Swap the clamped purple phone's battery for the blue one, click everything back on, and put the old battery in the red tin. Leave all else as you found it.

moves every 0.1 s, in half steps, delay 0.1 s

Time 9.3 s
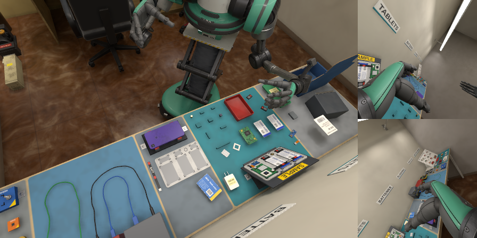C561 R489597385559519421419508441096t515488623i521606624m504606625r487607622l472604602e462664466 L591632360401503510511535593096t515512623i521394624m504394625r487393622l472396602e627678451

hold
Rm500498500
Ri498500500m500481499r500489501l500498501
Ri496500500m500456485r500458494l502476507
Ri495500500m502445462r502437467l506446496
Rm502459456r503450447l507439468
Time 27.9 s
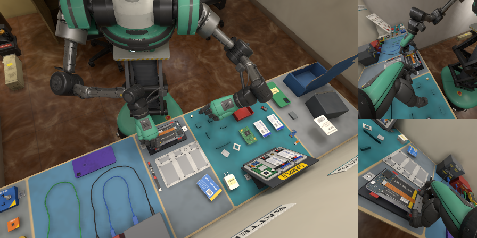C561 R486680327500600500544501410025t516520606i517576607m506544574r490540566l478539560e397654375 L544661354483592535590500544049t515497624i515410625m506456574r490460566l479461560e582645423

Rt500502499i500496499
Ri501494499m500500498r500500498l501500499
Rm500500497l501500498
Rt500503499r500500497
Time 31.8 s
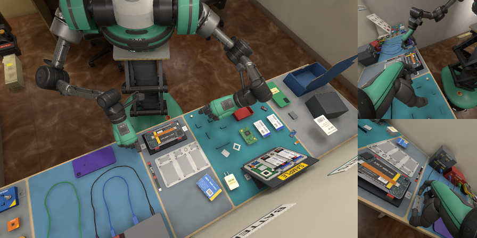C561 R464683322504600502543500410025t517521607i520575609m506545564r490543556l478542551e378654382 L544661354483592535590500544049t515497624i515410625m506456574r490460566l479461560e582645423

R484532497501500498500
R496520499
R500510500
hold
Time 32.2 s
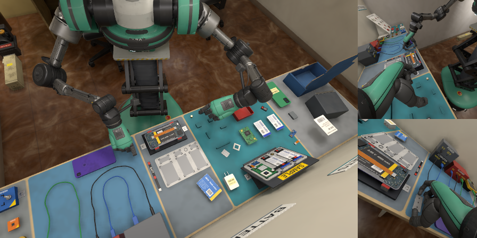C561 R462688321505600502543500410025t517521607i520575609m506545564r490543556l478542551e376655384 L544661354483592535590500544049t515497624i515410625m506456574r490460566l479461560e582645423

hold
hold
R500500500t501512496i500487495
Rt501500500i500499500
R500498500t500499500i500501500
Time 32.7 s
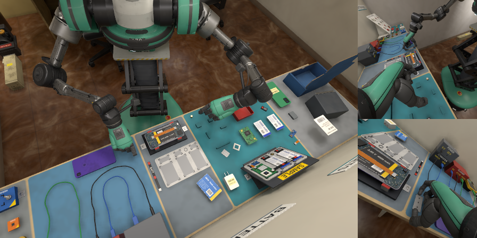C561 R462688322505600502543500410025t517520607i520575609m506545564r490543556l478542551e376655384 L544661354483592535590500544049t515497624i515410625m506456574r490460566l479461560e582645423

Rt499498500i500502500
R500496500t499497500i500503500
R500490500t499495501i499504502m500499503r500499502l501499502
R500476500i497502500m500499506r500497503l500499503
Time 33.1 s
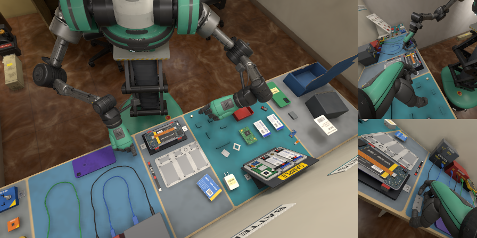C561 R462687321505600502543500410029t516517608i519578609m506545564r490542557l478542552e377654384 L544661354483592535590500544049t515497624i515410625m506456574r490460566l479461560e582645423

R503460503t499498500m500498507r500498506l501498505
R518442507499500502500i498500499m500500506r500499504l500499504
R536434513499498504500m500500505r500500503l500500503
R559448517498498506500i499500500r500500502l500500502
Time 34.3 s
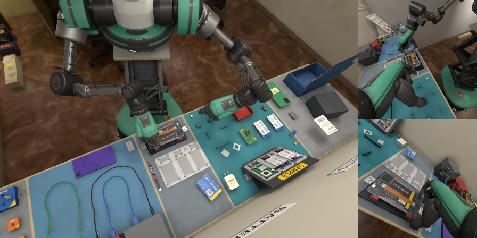C561 R486675328500600500544500410031t516515608i516579609m506544574r490540566l478539559e397653374 L544661354483592535590500544049t515497624i515410625m506456574r490460566l479461560e582645423

hold
R499502502t501505499i501495499e494496498
R499506502t501511499i501489499
R500508500i501489499
R500508500t501508500i500495500
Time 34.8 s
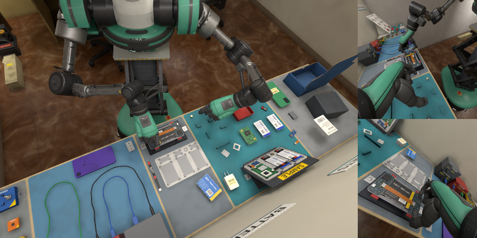C561 R486676328500600500544500410020t516522607i517572608m506544574r490540566l478539559e397653374 L544661354483592535590500544049t515497624i515410625m506456574r490460566l479461560e582645423

R500508500t501502500
R500510500t500499499i501495498m500500499r500500499
R500510500t500496500i501497500m500500501r500501500
R500510500t500502500i500498500r500501500
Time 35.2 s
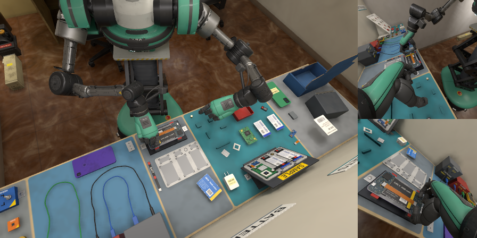C561 R486678328500600500544500410014t517526606i517566607m506544574r490540566l478539559e396654374 L544661354483592535590500544049t515497624i515410625m506456574r490460566l479461560e582645423

R500508500t501507498i501494498m500500499r500500499l501500499
R499506502t500501500i499500500m500500499r500499500l501500500
R499506502t500502499i500497499
R500508500t500499501i499503502m500500501r500500501l500500501
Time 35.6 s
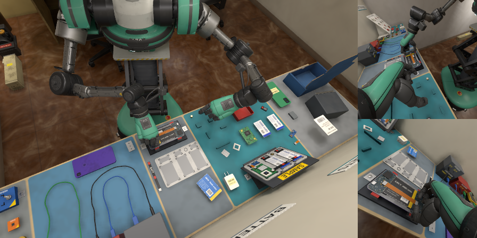C561 R485680328500600500544500410010t517528606i518564607m506543573r490540565l479539559e396654375 L544661354483592535590500544049t515497624i515410625m506456574r490460566l479461560e582645423

Ri500502501
hold
Ri500501500
hold
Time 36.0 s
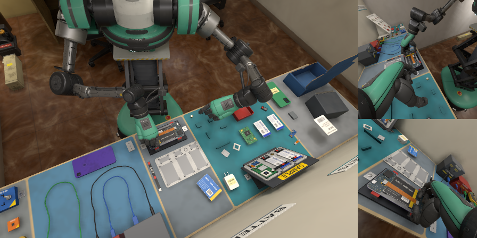C561 R486681328500600500544500410011t517529606i518565608m506543574r490540566l479539560e396655375 L544661354483592535590500544049t515497624i515410625m506456574r490460566l479461560e582645423

Rt500502500i500497500
Rt500505500i500495500
hold
Ri500495500
Ri500495500
Rt500501500i501495500
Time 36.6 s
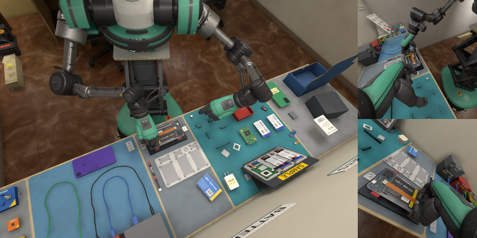C561 R486681328500600500544500410003t517534606i518560608m506543574r490540566l479539560e396655375 L544661354483592535590500544049t515497624i515410625m506456574r490460566l479461560e582645423

Rt500502500i501495500
Rt500503500i500500499
Rt500502499i500497498
Rt501508495i502491494m500500497r500500497l500500498
Rt502513492i503484491
Rt502515491i503483490m500500497r500500497l501500497
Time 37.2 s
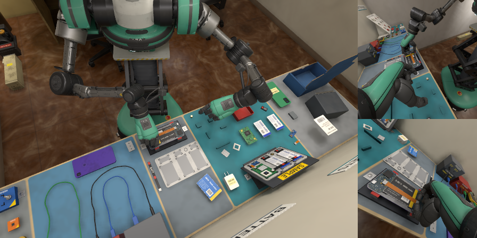C561 R486681328500600500544500410001t518535606i519558608m506544573r490540565l479539559e396654375 L544661354483592535590500544049t515497624i515410625m506456574r490460566l479461560e582645423

Rt502516490i503483489m500500497r500500497l501501497
Ri503483489m500500497r500500497
Rm500500497r500500497l500500498
Rm500500497r500500497l500500498
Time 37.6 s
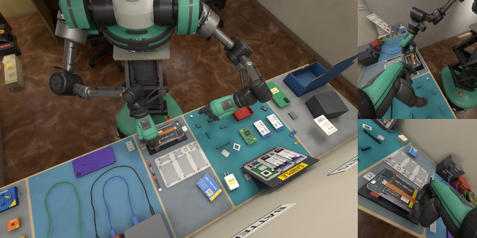C561 R486681328500600500544500410001t517535606i518558608m506544569r490540561l479540555e396654375 L544661354483592535590500544049t515497624i515410625m506456574r490460566l479461560e582645423

hold
Rm500500497r500501497l500501498
hold
hold
R500498503m500501498r499501499l500501499
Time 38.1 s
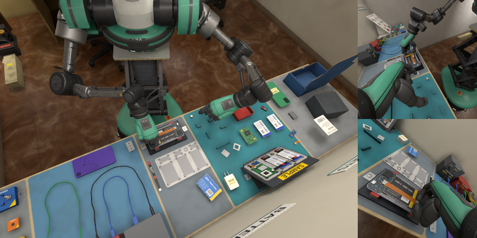C561 R486681328500600500544500410001t517535606i518558608m506544565r491541557l479541552e396654375 L544661354483592535590500544049t515497624i515410625m506456574r490460566l479461560e582645423

R500494503
R500492503
R500488503t502516490r500501499l500501499
R500480503
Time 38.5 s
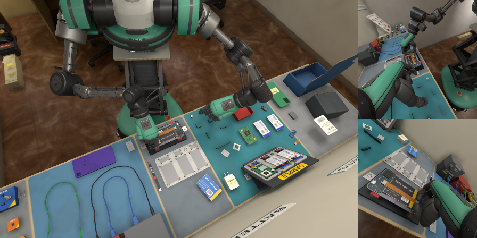C561 R486680328500600500544500410001t518535606i518557609m506545563r490542557l478542552e396654375 L544661354483592535590500544049t515497624i515410625m506456574r490460566l479461560e582645423

R499478502
hold
hold
hold
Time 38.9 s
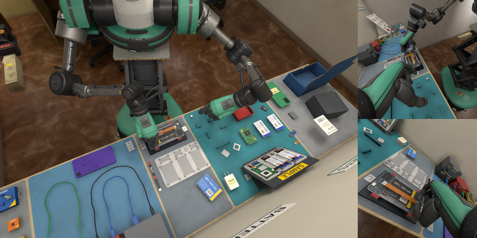C561 R485677328500600500544500410001t518535607i518557609m506545563r490542556l478542551e396654374 L544661354483592535590500544049t515497624i515410625m506456574r490460566l479461560e582645423

hold
R490484497t501514492i503484490r500501500
R475472489501500498500t501511493i503487492 L497500500
R446474474t501509495i502489494 L481502491
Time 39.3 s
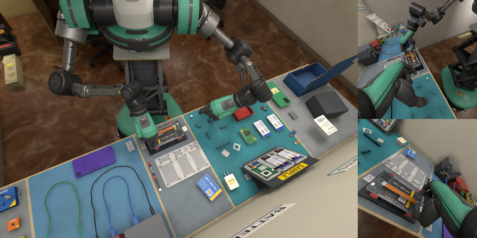C561 R483674327500600500544500410001t517535607i519557609m506545563r490543556l478542551e395653374 L544661354483592535590500544049t515497624i515410625m506456574r490460566l479461560e582645423

R420486461501500496500t501508496i502491495 L459504480
R407494454501500496500t501507496i502493495 L432508468
R404498455503500497500t500506497i501494496e431484519 L415512458
R407498454503500497500t500505497e435480520 L407512454
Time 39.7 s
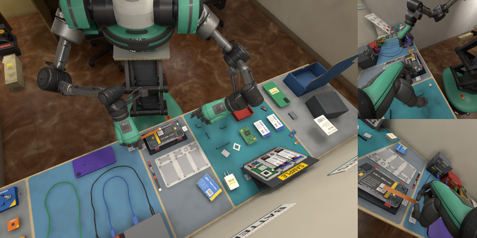C561 R465673318503600501544500410001t518534607i519557608m506545563r490543556l478542551e382650377 L531663348483592535590500544049t515497624i515410625m506456574r490460566l479461560e577649415

R407498454i500495497e441482523 L407512454
R407500454501502496500e446484522 L406514453
R407500454t500504498e452484522 L406516456499498502500
R407500454501500496500i501496498e458482522 L409516456
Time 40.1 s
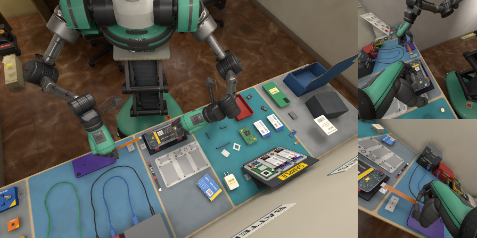C561 R446673309505600502544500410002t517534607i518556608m506545563r490543556l478542551e370647382 L512666338483592536590500544049t515497624i515410625m506456574r490460566l479461560e567652403

R407498454l500499500 L416516459
R406504456501500498500 L443520472
R410510457501500498500 L472520486
R429528466500502497500m500500501r500500501l501500501 L493514496
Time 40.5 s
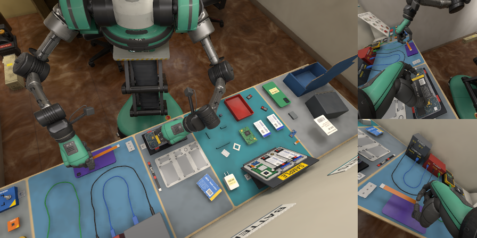C561 R427674299507600504544500410002t517534607i519556608m506545563r490543556l478541551e363643386 L499670332483592535590500544049t515497624i515410625m506456574r490460566l479461560e559654396

R451542477500502497500
R474540488501500498500
R491526495
R500512500
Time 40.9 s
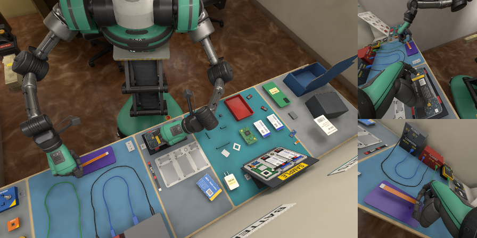C561 R420682296508600504544500410002t517534607i519556608m506545564r490543557l478542552e363644387 L499671332482592535590500544049t515497624i515410625m506456574r490460566l479461560e559654397

hold
hold
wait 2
L500510500
L499522502500500497500
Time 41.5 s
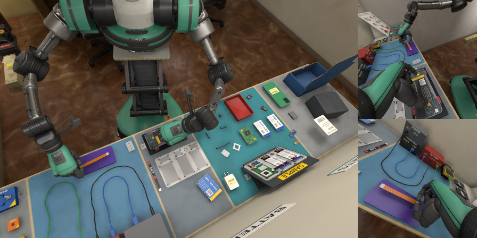C561 R420682296508600504544500410002t517534607i519556608m506545564r490543557l478542552e363645388 L499671332482592535590500544049t515497624i515410625m506456574r490460566l479461560e559654397

L499528502
L499526502
L502520501
L502512501
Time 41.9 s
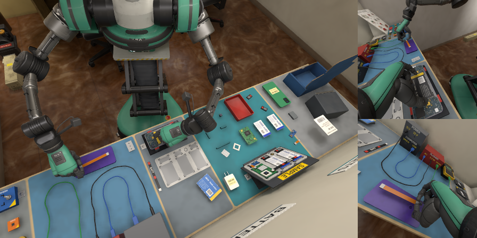C561 R420682296508600504544500410002t517534607i519556608m506545564r490543557l478542552e363645388 L499676332484592535590499544049t515497624i515410625m506456574r490460566l479461560e559655398

hold
hold
R501500498 L500508500t499500500
hold
Lt498497500i499503500
